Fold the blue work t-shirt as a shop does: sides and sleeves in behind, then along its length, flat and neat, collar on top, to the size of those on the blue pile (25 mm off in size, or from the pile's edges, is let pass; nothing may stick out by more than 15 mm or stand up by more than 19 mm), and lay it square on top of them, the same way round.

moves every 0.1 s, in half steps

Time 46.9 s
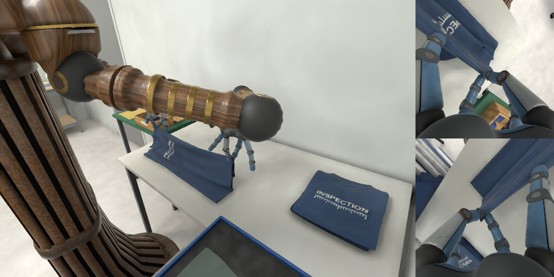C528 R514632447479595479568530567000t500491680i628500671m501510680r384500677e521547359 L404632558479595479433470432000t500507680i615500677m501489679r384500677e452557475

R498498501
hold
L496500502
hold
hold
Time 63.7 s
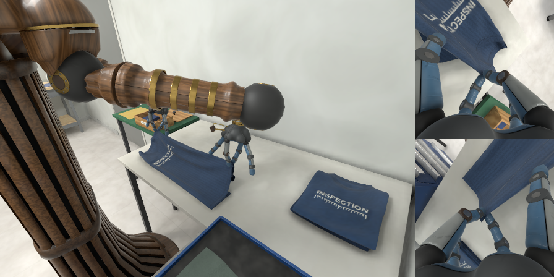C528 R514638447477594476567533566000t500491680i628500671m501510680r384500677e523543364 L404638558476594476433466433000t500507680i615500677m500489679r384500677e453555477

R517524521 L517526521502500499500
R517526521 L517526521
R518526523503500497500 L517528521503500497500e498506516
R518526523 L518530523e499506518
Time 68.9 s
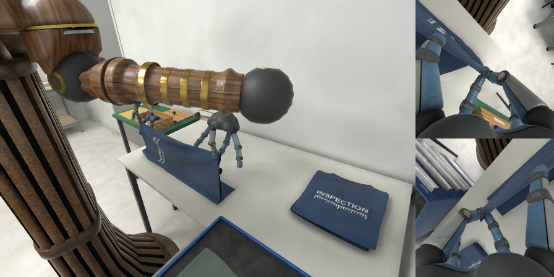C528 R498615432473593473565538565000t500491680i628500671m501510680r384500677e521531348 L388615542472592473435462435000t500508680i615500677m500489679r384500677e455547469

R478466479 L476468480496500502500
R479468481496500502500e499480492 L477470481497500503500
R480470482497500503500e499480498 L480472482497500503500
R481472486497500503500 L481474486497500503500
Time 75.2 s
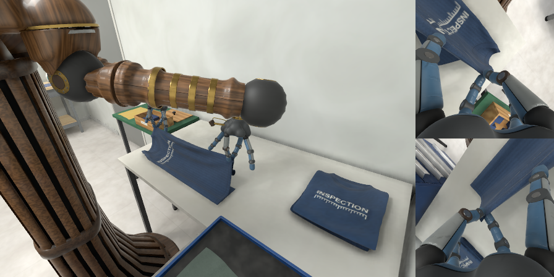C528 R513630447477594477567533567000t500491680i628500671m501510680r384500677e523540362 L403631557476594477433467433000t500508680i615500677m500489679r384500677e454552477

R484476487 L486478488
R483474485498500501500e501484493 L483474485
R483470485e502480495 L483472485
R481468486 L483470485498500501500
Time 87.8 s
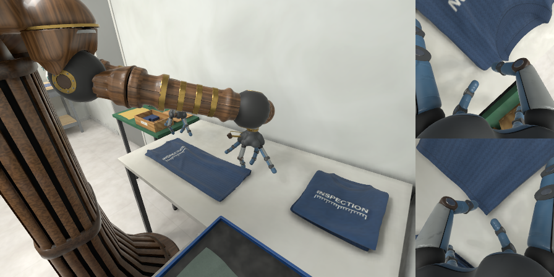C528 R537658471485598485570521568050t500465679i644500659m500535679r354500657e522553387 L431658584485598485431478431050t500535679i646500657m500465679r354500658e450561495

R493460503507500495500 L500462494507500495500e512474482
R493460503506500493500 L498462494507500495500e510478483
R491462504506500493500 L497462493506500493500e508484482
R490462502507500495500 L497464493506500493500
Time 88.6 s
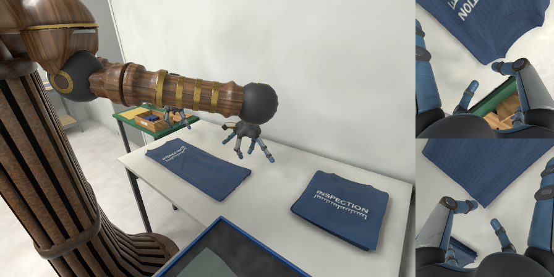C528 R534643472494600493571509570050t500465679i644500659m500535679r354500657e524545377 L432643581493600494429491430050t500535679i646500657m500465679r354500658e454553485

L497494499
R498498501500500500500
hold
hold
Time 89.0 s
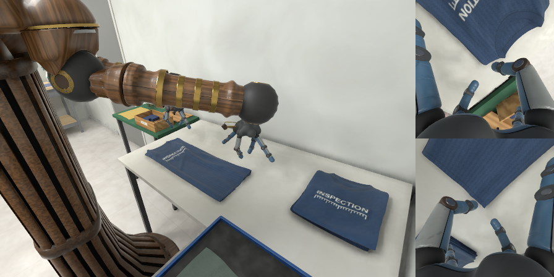C528 R535643473494600493571509570050t500465679i644500659m500535679r354500657e524545377 L432643581493600494429491430050t500535679i646500657m500465679r354500658e454553485

R496498500 B502494494
B507483483
B513469470
B517458459
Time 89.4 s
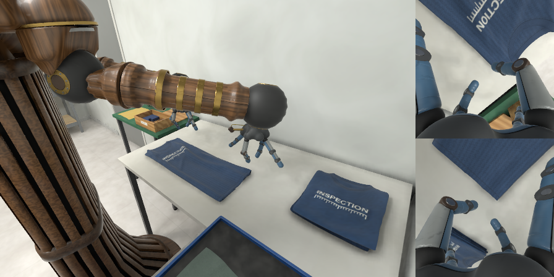C528 R542642461494600493574509566050t500465679i644500659m500535679r354500657e528545365 L444643575494600493426491433050t500535679i646500658m500465679r354500658e463553476

B519451452
B519450451
B518454454
B514462462
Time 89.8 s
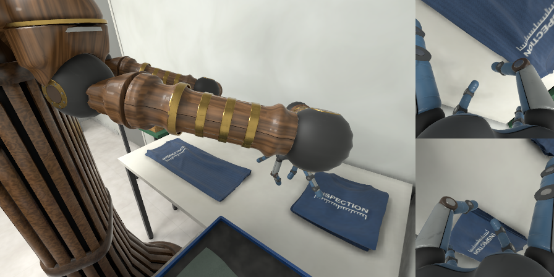C528 R568643415492600495584509554050t500465679i644500659m500535679r354500657e536545328 L490643542492600495416491446050t500535679i646500658m500465679r354500658e489553448

B510474473
B505488487
hold
hold
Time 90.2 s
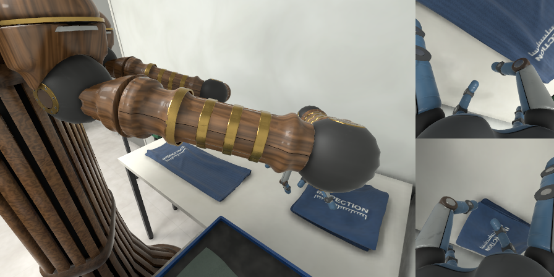C528 R571643406492600495586509551050t500465679i644500659m500535679r354500657e538545316 L497643536492600495415491449050t500535679i646500658m500465679r354500658e496553438

hold
hold
hold
hold
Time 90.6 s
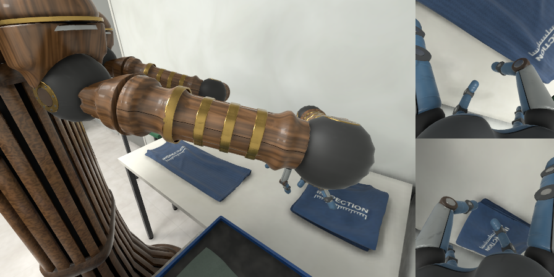C528 R571643406492600495586509551050t500465679i644500659m500535679r354500657e538545316 L498643536492600495414491449050t500535679i646500658m500465679r354500658e496553437

hold
hold
hold
Le494520500
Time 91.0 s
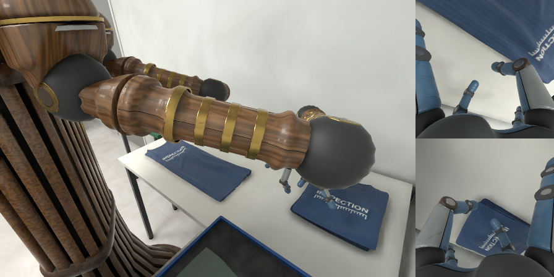C528 R571643406492600495586509551050t500465679i644500659m500535679r354500657e538545316 L498643536492600495415491449050t500535679i646500658m500465679r354500658e496553437

Le486540497
Le482548499
Le481548501
Le481548501
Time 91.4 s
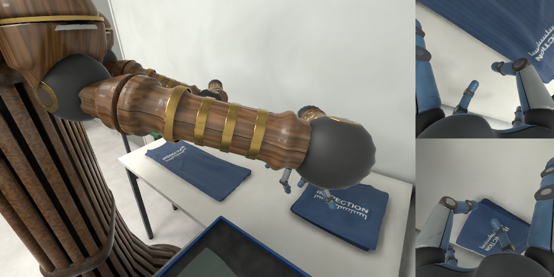C528 R571643406492600495586509551050t500465679i644500659m500535679r354500657e538545316 L498643536492600496415491449050t500535679i646500658m500465679r354500658e492562436

L498500501e480548504
R498498501 Lt500501500m500499500e478548505
R496496506500498500500t500494500m500506500 L491500495499498498500t500507500m500494500
R494496518500494500500t500489500m500512500 L480500489499494498500t500513500m500488500
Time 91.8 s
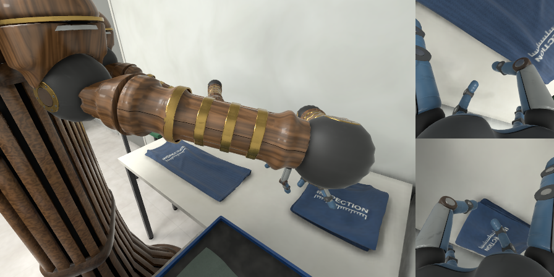C528 R571643406492600495585509551052t500464679i644500659m500536679r354500657e538545316 L497643536492600496415491448053t500536679i646500658m500464679r354500658e488571435

R492494527501492497500t500484500m500516500 L473500481501492497500t500516500m500484500
R491492530501492497500t500488500m500513500 L472500479502492499500
R490492532502490499500 L469500478500490500500
R491492534502490499500 L467502477500490500500
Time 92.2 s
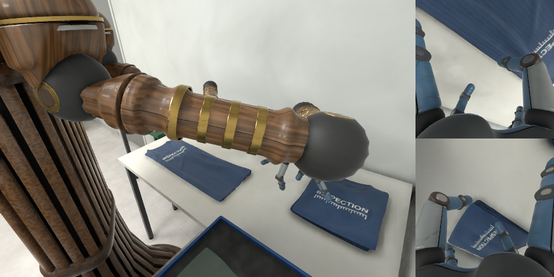C528 R570642414493600496581508558084t500448679i644500659m500551679r354500657e539545321 L491643530494600496419492442084t500552679i646500658m500448679r354500658e486572430

R488492538501490497500 L466502475501490497500
R487492540501488497500e508494536 L466502475501490497500
R485494541501488497500e508492536 L463502474500488500500
R484494544501488497500 L462502472500488500500
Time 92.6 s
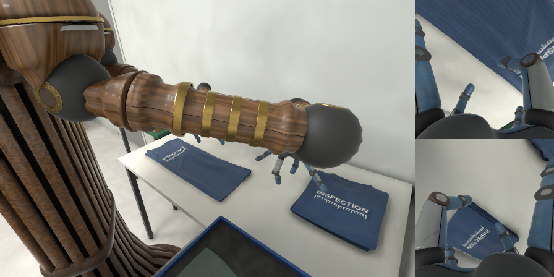C528 R567641422495600496576506565084t500448679i644500659m500552679r354500657e541544327 L483644525495600497424494435085t500552679i646500658m500448679r354500658e484573424

R481494547502486499500 L462502472502486499500
R481494547504486498500 L462502472502486499500
R477494549503486497500 L462502472501486497500
R475494549501486497500e504500546 L462502471499486498500
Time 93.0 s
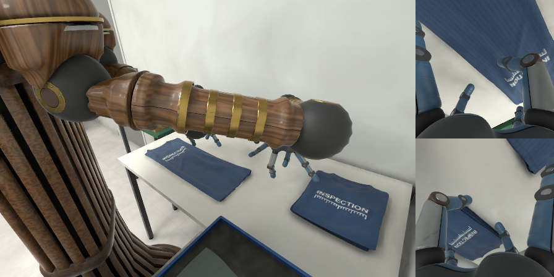C528 R563640433497600497568504573084t500448679i644500659m500552679r354500657e542545335 L476644518497600498432497427085t500552679i646500658m500448679r354500658e480573417

R472494553501486497500e503498544 L462504472500486500500
R470496554503484497500e502502547 L462506472502486499500
R469498554504484498500e501502545 L464504472501484497500
R466496553504484498500 L464502472501484497500
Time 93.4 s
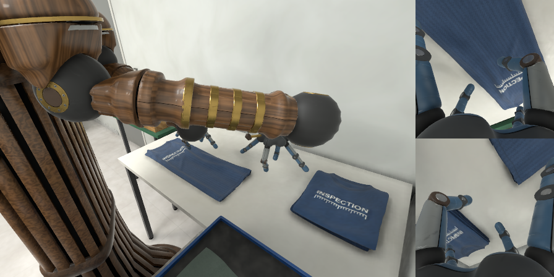C528 R558639445498600498559502580084t500448679i644500659m500552679r354500657e542544344 L468645512499600499441498420085t500552679i646500658m500448679r354500658e478572410

R461496553501484497500 L466504471502484499500
R460498554501484497500 L467506473502484499500
R456498555504484498500e497504549 L470506474500484500500
R450498558502484499500e495502554 L471506473500484500500
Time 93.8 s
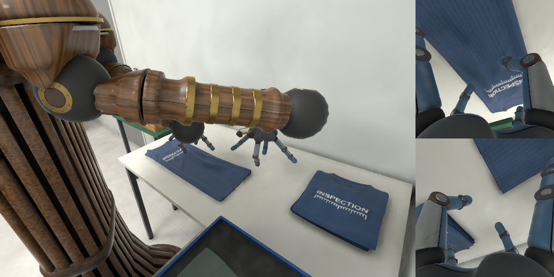C528 R549639457500600500549500587084t500448679i644500659m500552679r354500657e542544354 L461647506500600500451500413085t500552679i646500658m500448679r354500658e475570404

R446500562502486499500e492504560 L469508472500484500500
R439502567502486499500e489508567 L469508472500484500500
R434504571500484500500e485508573 L469508472500484500500
R430504577500484500500e480508582 L471510473500484500500
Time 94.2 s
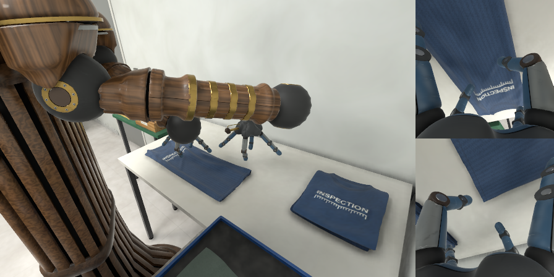C528 R538640470500600500540500592084t500448679i644500659m500552679r354500657e540545369 L456648500500600500461501408085t500552679i646500658m500448679r354500658e472567398

R427504578500486500500e476510582 L471512473498484501500
R425506579502486499500e472510583 L471512473498484501500
R425508579502484499500e467510583 L472512475500484500500
R424508577502484499500e463512583 L475512476500484500500
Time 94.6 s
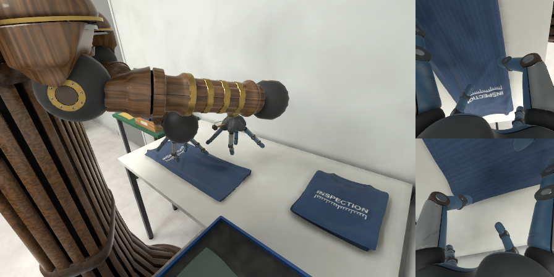C528 R522641487500600499529501596084t500448679i644500659m500552679r354500657e534547387 L450651495500600500473500404085t500552679i646500658m500448679r354500658e471564394

R427510574502486499500e460512580 L477512477500484500500
R430510571502486499500e456510577 L481512480500484500500e490500487
R435508566502484499500e456508571 L482512484498484501500e486510486
R440508560502484499500e457508563 L486510486498484501500e485512489
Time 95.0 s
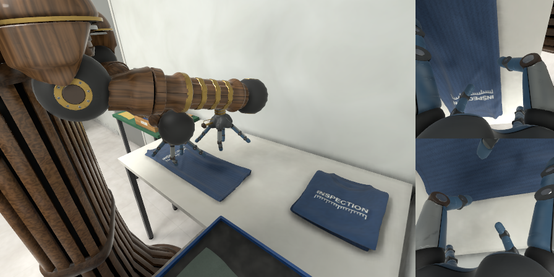C528 R505644505500600499516501599084t500448679i644500659m500552679r354500657e525549404 L445654490500600500487500401085t500552679i646500658m500448679r354500658e468564391

R448510552502486499500e460508556 L489510489500484500500e485510491
R455512543502486499500e463508546 L492508492500484500500e489510494
R463510535502484499500 L496508495500482500500e497504499
R470510528502482499500 L496508495500482500500e497504499
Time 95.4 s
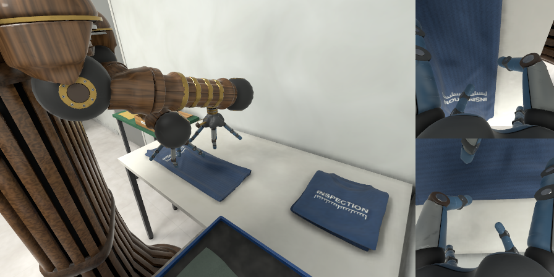C528 R496647515500600499504501600084t500448679i644500659m500552679r354500657e517550415 L444657489500600500500500400085t500552679i646500658m500448679r354500658e466565389

R474510520502482499500 L496506495500482500500e490512498
R472510516500482500500 L498504496500484500500e490512496
R474512515500482500500 L498506496500484500500e492508497
R473512513502482499500 L498506496500482500500e492508497
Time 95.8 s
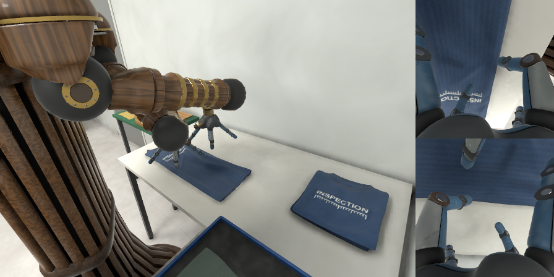C528 R491650519500600499490501600084t500448679i644500659m500552679r354500657e512551421 L444658488500600500513500401085t500552679i646500658m500448679r354500658e463567388

R474512511502482499500 L498504496500482500500e492508497
R475514508500482500500 L498504496500484500500e492508497
R477514507500482500500 L498504496500486500500
R476514506502482499500 L498506496500486500500
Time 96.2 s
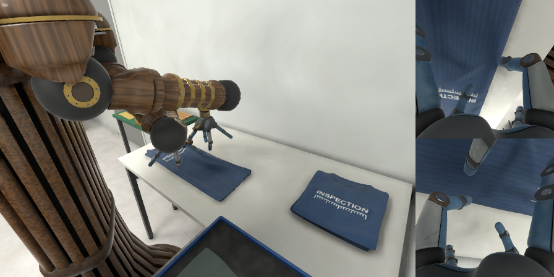C528 R486653521500600499476501597084t500448679i644500659m500552679r354500657e508552424 L444659488500600500526500403085t500552679i646500658m500448679r354500658e462568388

R477514503502484499500 L498504496500486500500e504498500
R480514500500486500500 L498504496502486499500e493506499
R482512499500486500500 L498502496502486499500e490508496
R482512499501486502500 L498502496500486500500e490510498
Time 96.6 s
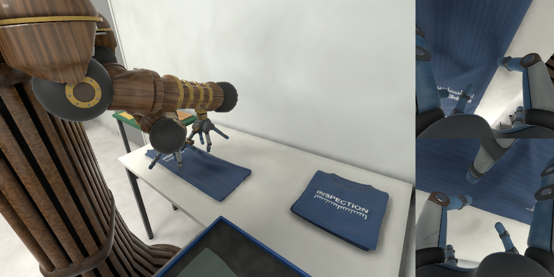C528 R482656522500600499465501594084t500448679i644500659m500552679r354500657e505554426 L444660488500600500536500407085t500552679i646500658m500448679r354500658e461569387

R483514496501486502500 L498502496500488500500
R485512495500486500500 L500502496500488500500
R487510495502488499500 L501502497500488500500e503498503
R489512494502488499500 L499502498500490500500e491510499
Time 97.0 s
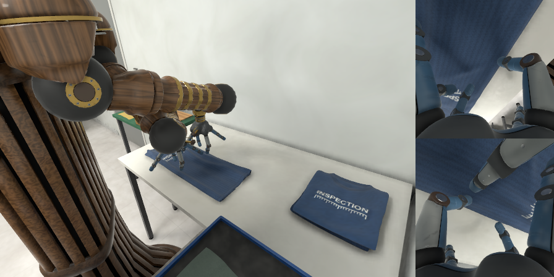C528 R479659521500600500457500590084t500448679i644500659m500552679r354500657e504556426 L444661487500600500544500410085t500552679i646500658m500448679r354500658e461569387

R490512491500490500500 L498502496500492500500e485514495
R490510491500490500500 L498500496500492500500e487514495
R495506493500494500500 L499500498500494500500e490510498
hold
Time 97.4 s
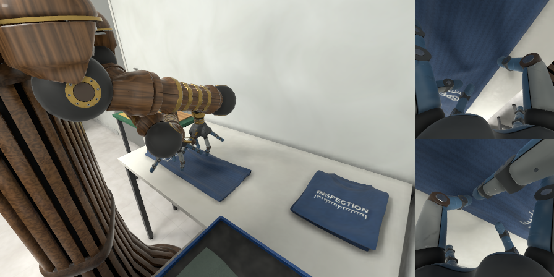C528 R477662520500600500450500587084t500448679i644500659m500552679r354500657e504557426 L444662487500600500549500413085t500552679i646500658m500448679r354500658e458571386

R499498498500500500500
hold
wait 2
L498498496
R500498496 L500498494
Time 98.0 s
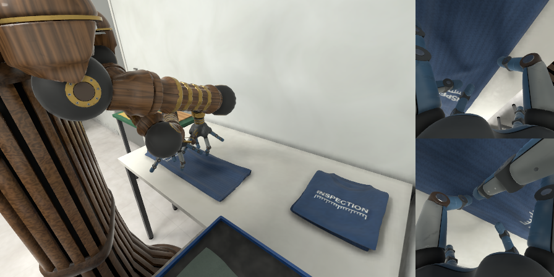C528 R477662520500600500450500587084t500448679i644500659m500552679r354500657e504557426 L444662487500600500549500413085t500552679i646500658m500448679r354500658e458571386

R502498495
hold
L499498498
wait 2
R497504497 L499504498
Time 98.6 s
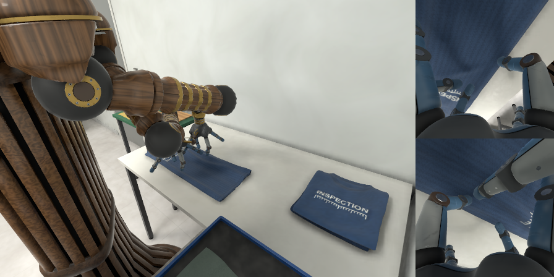C528 R478662520500600500450500587084t500448679i644500659m500552679r354500657e504557425 L444661487500600500549500413085t500552679i646500658m500448679r354500658e458571386

R497510497 L498512496
R498518496 L498518496
R498520496 L499520498
R496518495 L499520498
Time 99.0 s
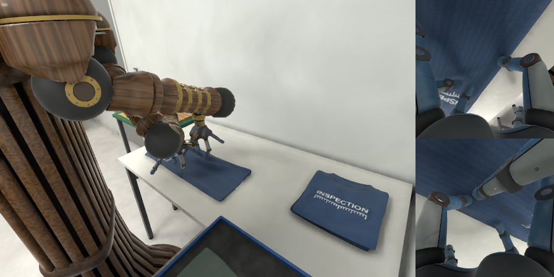C528 R477666519500600500450500587084t500448679i644500659m500552679r354500657e503559425 L444665487500600500549500413085t500552679i646500658m500448679r354500658e458572386

R497514497 L498516496
R498512496 L498512496
R498508496 L499508498
R499504498 L499506498
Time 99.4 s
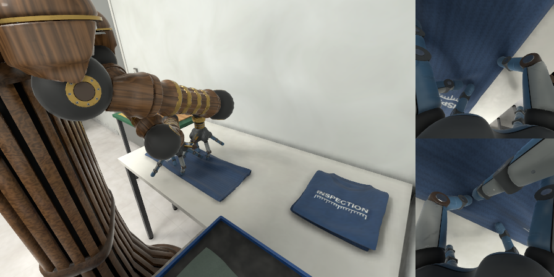C528 R477668519500600500450500587084t500448679i644500659m500552679r354500657e502561425 L444668486500600499549500413085t500552679i646500658m500448679r354500658e457573386

R499504498 L499506498
R499504498 L499506498
R499504498 L499504498
R499504498 L498504496
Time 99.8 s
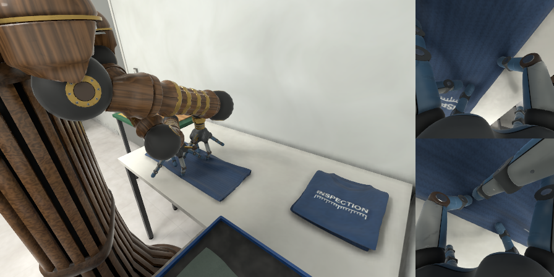C528 R477670519500600500450500587084t500448679i644500659m500552679r354500657e502562425 L444670486500600500549500413085t500552679i646500658m500448678r354500658e457573387

hold
L499502498m500500501
hold
Rt500502500i502500498m500498500 Lt500499501m500501501
Rt500505500m500495500 Lt500496500m500505500
hold
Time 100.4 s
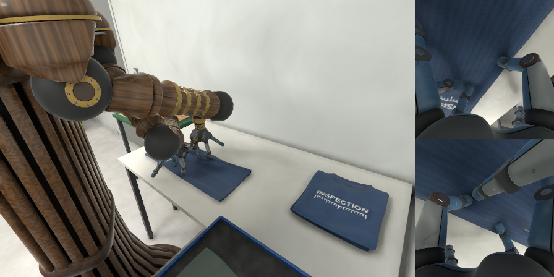C528 R477670519500600500450500587083t500449679i644500659m500552679r354500657e502562425 L444670486500600500549500413084t500552679i646500658m500448679r354500658e457573386

Rt500505500m500495500 Lt500495500m500505500
Rt500505500m500495500 Lt500495500m500505500
Rt500505500 Lm500505500
Rt500505500m500496500 Lt500495500m500505500
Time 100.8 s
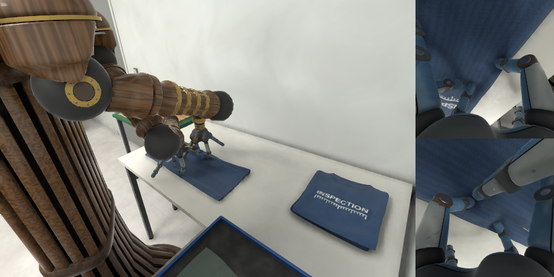C528 R477670519500600500450500587071t500456679i643500660m500546678r354500657e502562425 L444670486500600500549500413072t500546679i646500658m500454679r354500658e457573387

Rt500505500m500496500 Lt500495500m500505500
Rt500505500m500496500 Lm500505500
Rt500505500m500496500 Lt500495500m500505500
Rt500505500m500496500 Lt500495500m500505500
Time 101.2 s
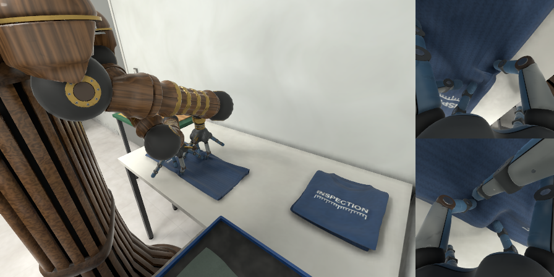C528 R477670519500600500450500587062t500461679i643500660m500543678r354500657e502562425 L444670486500600500549500413064t500541679i646500658m500458679r354500658e457573387

Rt500505500m500496500 Lm500505500
Rt500505500 Lt500496500m500505500
Rt500505500m500496500 Lt500496500m500505500
Rt500504500 Lt500496500m500504500
